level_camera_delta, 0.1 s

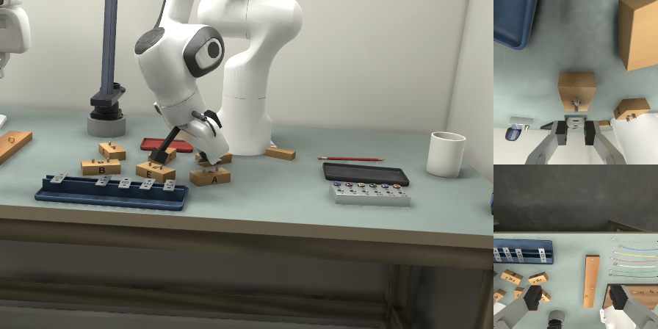R -461 192 1038, 0 100 0, -100 0 -1, 80. L -56 377 1233, 42 87 26, -54 0 84, 20. Camera 438, 2 30 95, 100 -7 0

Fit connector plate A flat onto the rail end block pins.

R500500500 L502502501500500500480
